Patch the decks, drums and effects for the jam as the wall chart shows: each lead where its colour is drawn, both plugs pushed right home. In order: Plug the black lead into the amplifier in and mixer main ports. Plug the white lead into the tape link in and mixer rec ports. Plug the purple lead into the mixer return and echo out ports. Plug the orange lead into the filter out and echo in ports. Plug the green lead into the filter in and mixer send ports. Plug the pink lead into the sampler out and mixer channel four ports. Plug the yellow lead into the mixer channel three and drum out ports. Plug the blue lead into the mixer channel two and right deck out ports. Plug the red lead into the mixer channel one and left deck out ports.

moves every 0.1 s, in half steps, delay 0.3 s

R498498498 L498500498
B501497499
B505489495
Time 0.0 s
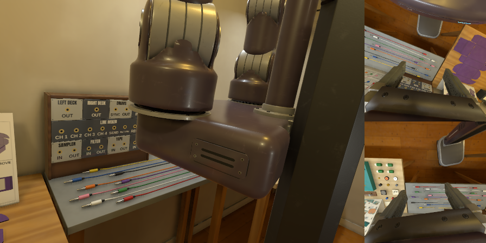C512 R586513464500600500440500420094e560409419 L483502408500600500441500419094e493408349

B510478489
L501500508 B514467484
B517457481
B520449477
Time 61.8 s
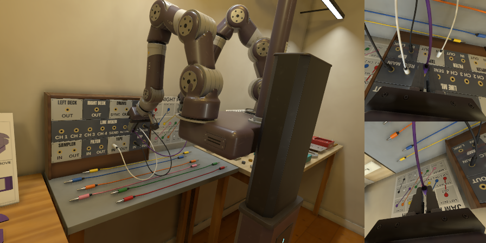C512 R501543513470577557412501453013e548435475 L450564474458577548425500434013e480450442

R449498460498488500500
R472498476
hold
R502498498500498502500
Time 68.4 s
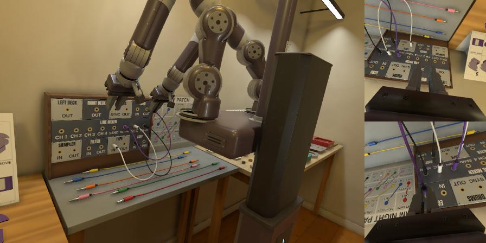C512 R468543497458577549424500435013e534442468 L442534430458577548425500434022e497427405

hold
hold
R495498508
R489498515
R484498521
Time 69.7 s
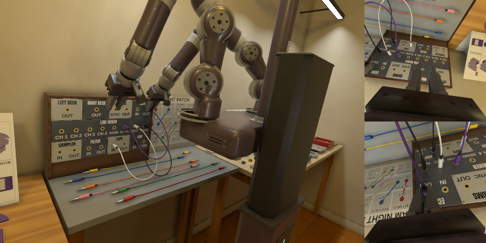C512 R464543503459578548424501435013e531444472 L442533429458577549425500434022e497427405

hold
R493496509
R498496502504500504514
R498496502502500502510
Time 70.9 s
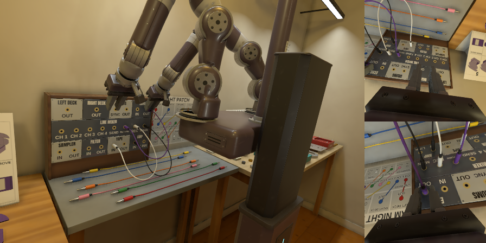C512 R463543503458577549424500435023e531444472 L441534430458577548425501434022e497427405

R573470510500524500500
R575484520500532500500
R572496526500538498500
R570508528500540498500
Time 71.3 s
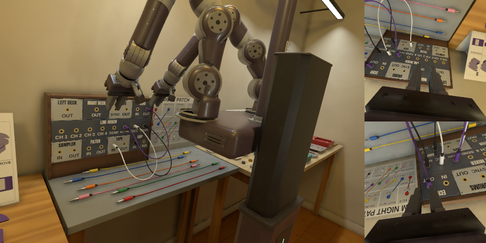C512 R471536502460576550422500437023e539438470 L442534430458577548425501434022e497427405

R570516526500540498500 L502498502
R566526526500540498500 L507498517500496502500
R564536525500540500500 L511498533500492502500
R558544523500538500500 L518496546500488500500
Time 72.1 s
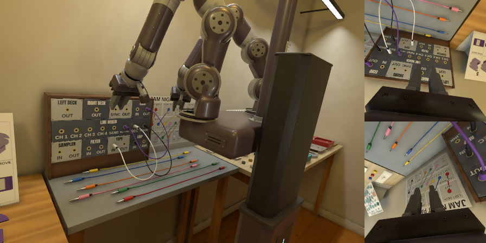C512 R499542511491577564401500487023e540438471 L443534436455577546429500430022e501427408

R537558513500538500500 L527496564502484500500e502498518
R537558513500538500500 L527498564502486498500e490494527
R537558513500536500500e470550520 L525500566502486498500
R537558513500536500500e476552524 L524498568502484500500
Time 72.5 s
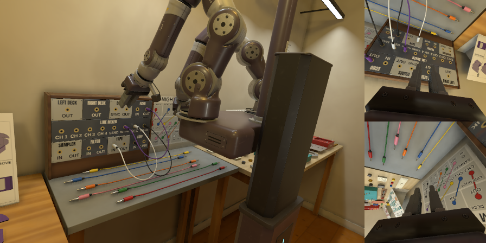C512 R508555514511577563401500516023e530447474 L447533450449576540438500421022e508429411

R539556513500538502500 L525498566500484500500
R537556513500536502500 L523496560500486500500
R535560511500536500500 L522498554502488500500
R533558509500536500500 L517498542502490500500
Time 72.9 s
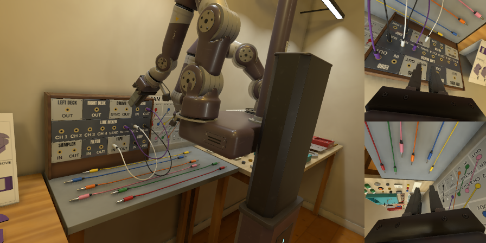C512 R516568517529576558410501544023e523458479 L452534463445576533449500414022e506428419

R533562509500534502500 L511498531502492498500e504504522
R531574509500524502500 L509498517e503504508
R527584508500512502500 L506496504500500500500e502500502
R518578505 Le500500500
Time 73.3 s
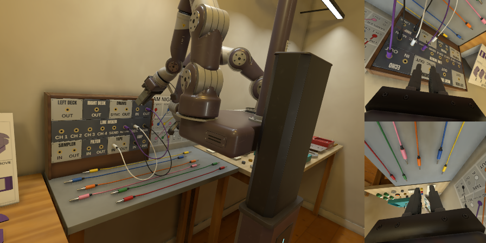C512 R523581520544576548426500567023e517470486 L456534475441576527458500409022e505428429

R508562503
R504534500
hold
hold
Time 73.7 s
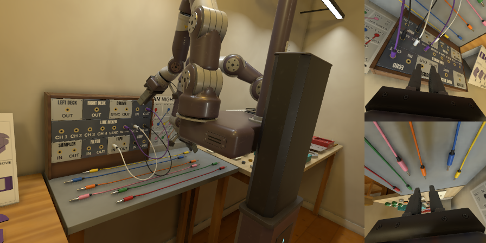C512 R529598521549576542435500576023e514486491 L457533477441577526459500409022e505428430

hold
R498512500
R498526500
R498530500
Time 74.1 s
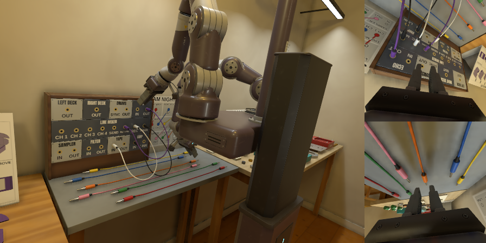C512 R529603521549577542434500576023e514490492 L457533477441577526459500409022e505428430

R500528500
R500524500
R502518498
R502510498
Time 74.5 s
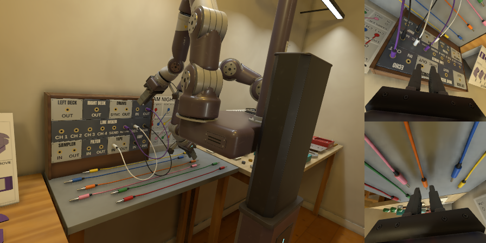C512 R529608522549576542434500576023e513495492 L457534477441577526459500409022e505428430

hold
hold
R500498500500500500478
hold
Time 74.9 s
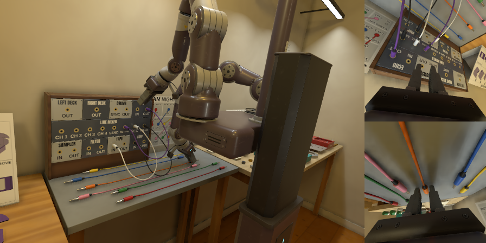C512 R529612522549576542434500575023e513499492 L457533477441577526459500409022e505428430

hold
hold
hold
hold
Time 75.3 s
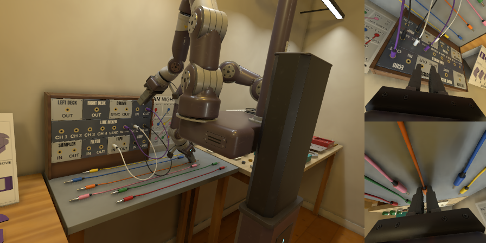C512 R529612522549576542434500575013e513499492 L457533477441577526459500409022e505428430

R511470507
R523442516
R538426529
R551422542
R558422549 L502498500
R558422551
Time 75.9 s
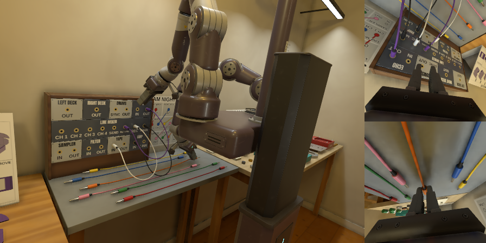C512 R531606523548577542434500575013e514493493 L457534477442577526459500409022e505428430

R558422551
R558422549 L506498501500498500500
R560424549 L527498512502490500500
R560424549 L550498524502478500500
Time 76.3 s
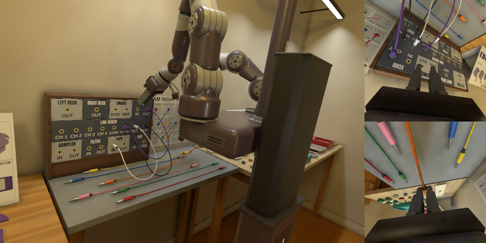C512 R542589533548577542434500575013e523476502 L457534477441577526459500409022e505428430

R560422551 L569498534500470500500
R560422551 L579500539500466500500
R558422551 L583500541500466500500
R556422549 L583502539500466498500
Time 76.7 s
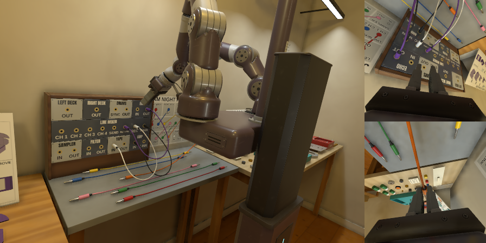C512 R554573544548577542434500575013e537460509 L462533479439576522467501406022e508428434

R556424547 L583512537500464498500
R554426545 L579524535500464498500
R545438540 L564546529500464498500
R534452529 L546568522500464498500
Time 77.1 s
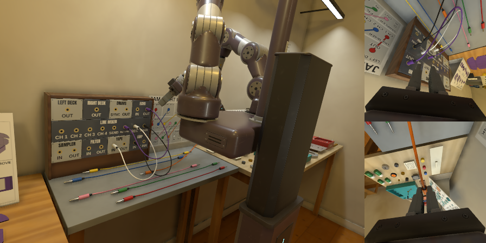C512 R567556555548577542434500575013e553446511 L480533488435576505493500400022e517432445

R517472515 L525584508500464498500
R504488502 L508592499500466498500
L499594494502466498500
L495594492502464500500
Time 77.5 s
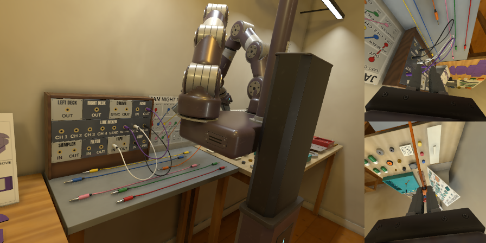C512 R577544563548577542434500575013e564438508 L495543495437576487520500402022e524443460

L495594492502464500500
L497594492502466498500
L497594494502472498500
L497596494502478500500
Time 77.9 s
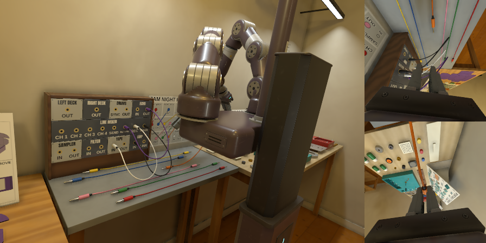C512 R577542564549577542434500575013e565437508 L496563494442576470546500411022e524460474

L495600494502486500500
L496598496
L496582498
L498560498
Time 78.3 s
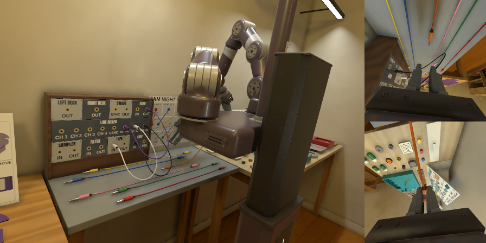C512 R577542564548577542434500575013e565437508 L495584493450576458564500423022e522479483

L498534498
hold
hold
hold
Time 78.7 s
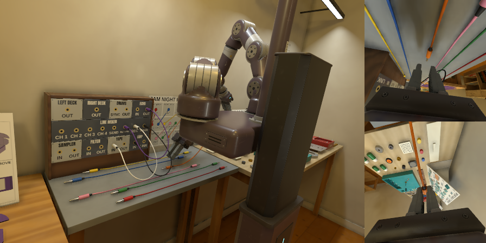C512 R577542564548577542434500575013e565437508 L495602493451576457566500425022e521496486

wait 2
R498498496 L498498496
hold
R498496496
L498498498
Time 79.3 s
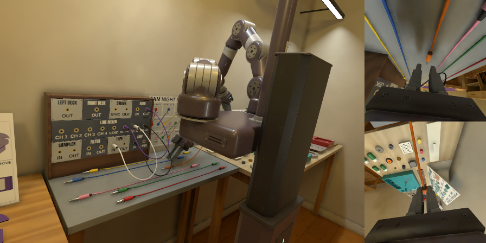C512 R577542564549577542434500575013e565437508 L495603493451576458566500425022e521497486

hold
R500498496
L500500498
L504512496
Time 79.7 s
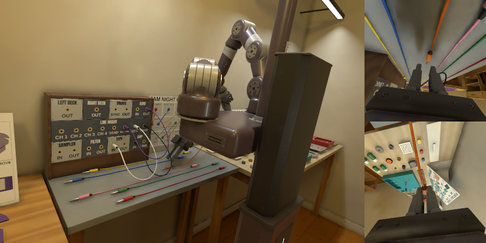C512 R577542564548577542434500575013e564437508 L495603492451576458566500425022e521497486

L508524495500498500500
L508530495
L504530496
L500526496
L500518496
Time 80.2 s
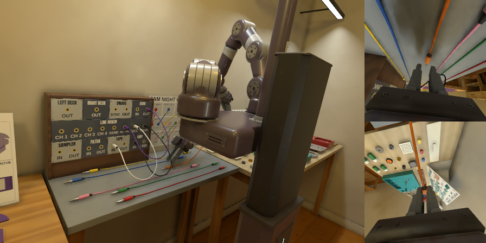C512 R577542564548577542434500575013e564437508 L495606492451576457566500425022e522500486

L500508498
L500502498
hold
L500498498500500500479
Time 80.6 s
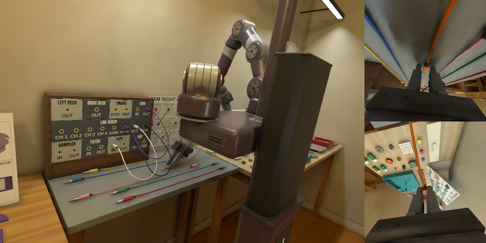C512 R577542564548577542434500575013e564437508 L496612492452576457567500425022e522505486

L500498498
hold
hold
hold
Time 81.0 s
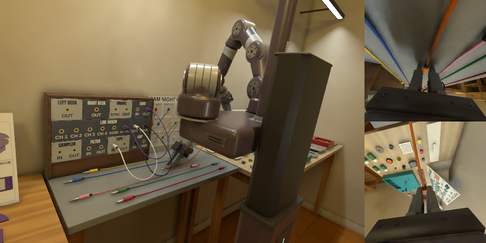C512 R577542564549577542434500575013e564437508 L496612492452576457566500425013e522506486

hold
L502466498
L504430498
L502406502500512500500
L498392506500524500500
L491386509500530500500
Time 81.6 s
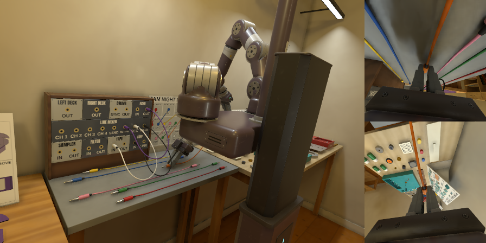C512 R577542564549577542434500575013e564437508 L496608492452577458566500425013e522503486

L487386511498534502500
L487386513498534502500
L487386515498534502500
L487386515498534502500
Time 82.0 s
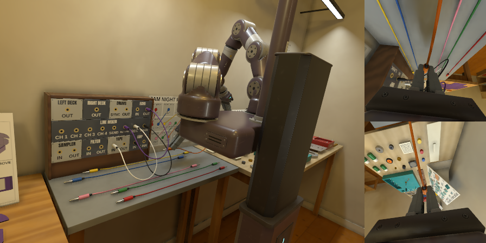C512 R577542564549577542434500576013e564437508 L495585494445577468551501414013e524481482

L485384513500534502500
L483384511500534502500
R495496494500498500500 L477388506500534502500
R471494482500488500500 L461402489498534502500
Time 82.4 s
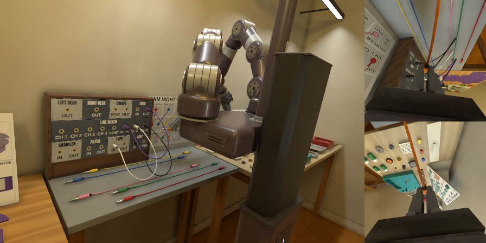C512 R577542564549577542434500576013e564437508 L493561498439577483527500404013e524459473

R445490465500476500500 L440418469500534502500
R424486451500468500500 L424446449500534502500
R415484443500464500500 L417472435500532504500
R413486440500462502500 L416488429500532504500
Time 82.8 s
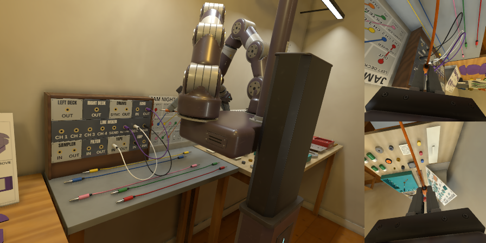C512 R573542562546577545430500571013e564437506 L486539499436577499501500400013e520441458

R413488440500460502500 L418496429500534502500
R413490440498460500500 L420498429500534502500
R413492438498462500500 L420498427500532502500
R415492437498462502500 L422498427498532502500
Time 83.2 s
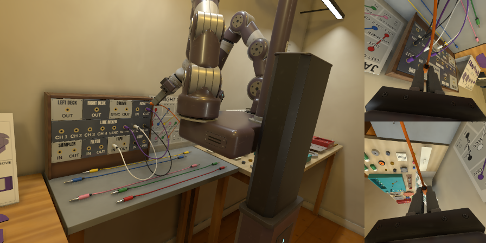C512 R554539550532576556413500550013e559434496 L468533486438576516476501403013e511431441

R421492437498462502500e496496476 L424498429498532502500e479504436
R432494446500468502500e486494471 L435500438498526502500e486512449
R445496457500474500500e487498487 L448502449498520502500e489514465
R453498464498478500500 L452500456498518502500e480506480
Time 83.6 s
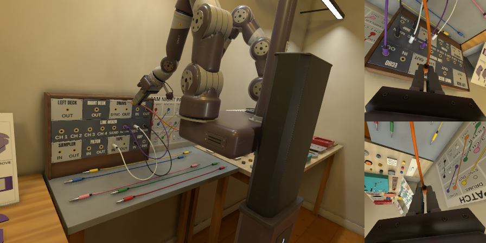C512 R535537537515576563403500523013e556432486 L450533471444576532452501412013e504429426

R445498457498474502500 L450514456498520502500e450504498
R430496446500468502500e490502471 L446544455498526502500e407514506
R419494435500464500500e493506467 L453574464500526500500
R413494433500460500500e491504469 L473596482500520500500
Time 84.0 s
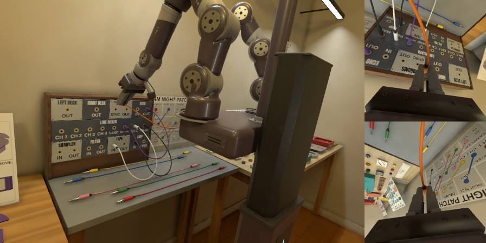C512 R522536528503577564400500503013e553431480 L438534461450576540437500422013e500431417

R415494433498460500500e486504473 L490604497500512502500
R417494433498460502500 L498608504
R419492433500460502500 L500608504
R419492431500460502500 L500608504
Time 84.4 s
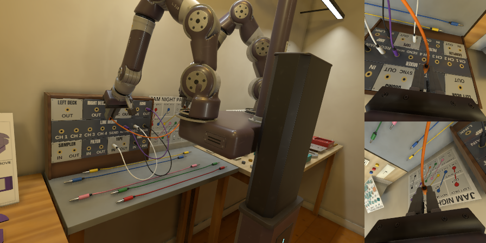C512 R504535514485576563403501476013e550432474 L430552456458577548425501434013e479439420

R416494431498460502500 L500600502
R416494431498460502500 L500582502
R425494435500468500500 L502554500
R440492447500482502500 L502524500
